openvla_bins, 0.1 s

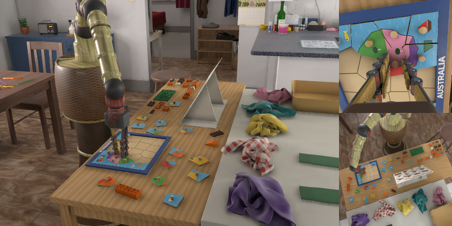R -211 161 1441, 3 92 38, -93 -12 36, 25. Base. Camera 725, -3 -92 -38

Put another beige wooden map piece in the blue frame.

129 127 129 128 128 128 49 128 128 128
